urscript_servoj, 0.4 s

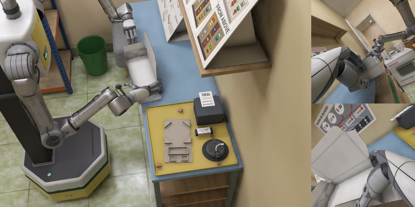R joints -1 12 -14 118 49 -44 47, 564 -79 836, 14 95 -28, 99 -14 -1, 104, tips 6 -35 117, 25 137 118, 6 137 118, -12 140 112. L joints 62 70 -109 99 27 49 29, 532 198 849, 7 -67 -74, -8 74 -67, 29, tips 15 -28 135, 25 -73 136, 6 -73 135, -11 -74 131. Torso joints 697. Base. Camera 525 -1346 2170, 5 64 -77, 99 -14 -6
servoj([-0.0185, 0.2144, -0.2358, 2.0667, 0.8482, -0.7689, 0.8187]) # right
rq_move(0) # right
set_thumb([0.006, -0.035, 0.117]) # right
set_index([0.025, 0.137, 0.118]) # right
set_middle([0.006, 0.137, 0.118]) # right
set_ring([-0.012, 0.140, 0.112]) # right
servoj([1.0752, 1.2286, -1.8999, 1.7349, 0.4675, 0.8466, 0.5041]) # left
rq_move(184) # left
set_thumb([0.015, -0.028, 0.135]) # left
set_index([0.025, -0.073, 0.136]) # left
set_middle([0.006, -0.073, 0.135]) # left
set_ring([-0.011, -0.074, 0.131]) # left
set_torso([0.697])
set_base([0.000, 0.000, 0.0000])

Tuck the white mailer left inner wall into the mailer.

servoj([-0.0194, 0.2162, -0.2376, 2.0596, 0.8582, -0.7601, 0.8075]) # right
set_thumb([0.006, -0.034, 0.118]) # right
set_index([0.025, 0.136, 0.117]) # right
set_ring([-0.011, 0.140, 0.111]) # right
servoj([1.0911, 1.1941, -1.8796, 1.7792, 0.5110, 0.7877, 0.4845]) # left
rq_move(179) # left
set_thumb([0.015, -0.028, 0.134]) # left
set_index([0.025, -0.074, 0.136]) # left
set_middle([0.006, -0.074, 0.135]) # left
set_ring([-0.012, -0.074, 0.131]) # left
set_torso([0.699])
set_base([0.000, 0.000, -0.0007])
